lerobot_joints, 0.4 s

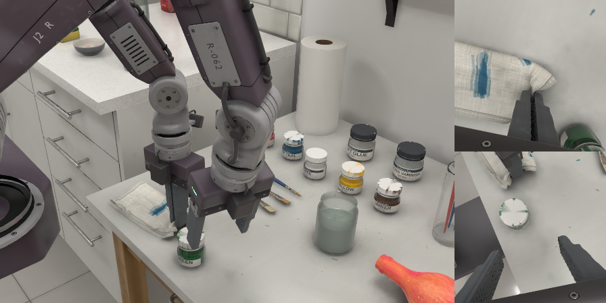R joints 23 39 121 43 30 -140, 379 -227 111, 8 34 -94, 98 -22 0, 75. L joints -35 63 87 2 30 42, 413 -64 24, 0 -2 -100, 15 -99 2, 3. Torso joints 667. Camera -14 -720 624, 55 66 -50, 77 -64 0
{"right_j1.pos": 22.9, "right_j2.pos": 39.5, "right_j3.pos": 121.1, "right_j4.pos": 42.6, "right_j5.pos": 29.9, "right_j6.pos": -139.6, "right_grip.pos": 68, "left_j1.pos": -34.8, "left_j2.pos": 62.7, "left_j3.pos": 86.7, "left_j4.pos": 1.9, "left_j5.pos": 29.6, "left_j6.pos": 41.7, "left_grip.pos": 3, "t1.pos": 667.2}

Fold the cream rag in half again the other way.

{"right_j1.pos": 21.1, "right_j2.pos": 39.2, "right_j3.pos": 122.5, "right_j4.pos": 44.3, "right_j5.pos": 28.2, "right_j6.pos": -139.8, "right_grip.pos": 65, "left_j1.pos": -21.3, "left_j2.pos": 48.4, "left_j3.pos": 110.1, "left_j4.pos": 34.2, "left_j5.pos": 19.1, "left_j6.pos": -2.3, "left_grip.pos": 0, "t1.pos": 667.3}
